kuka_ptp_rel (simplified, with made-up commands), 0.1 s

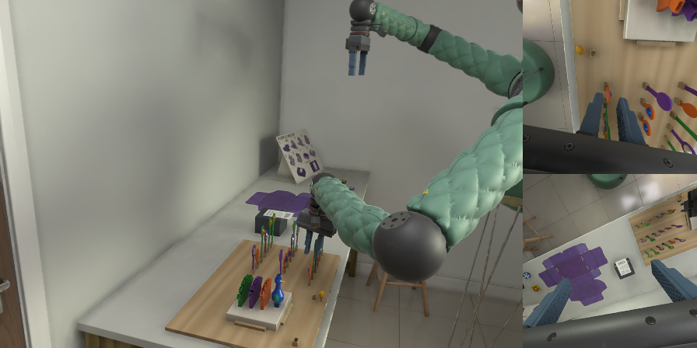R joints 114 42 -90 116 -67 96 -105, 634 -108 663, 0 0 -100, 0 100 0, 110. L joints 38 59 -63 121 53 -84 -32, 604 295 137, 11 2 -99, 99 0 11, 21. Torso joints 859. Camera 198 1366 688, 46 -84 -26, -87 -49 3

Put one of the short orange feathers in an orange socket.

R: PTP_REL {A1 0.03, A2 -0.02, A3 0.01, A4 0.04, A5 0.02, A6 0.00, A7 0.06}
L: PTP_REL {A1 -0.29, A2 -1.17, A3 0.09, A4 -1.65, A5 0.97, A6 -0.54, A7 1.65}
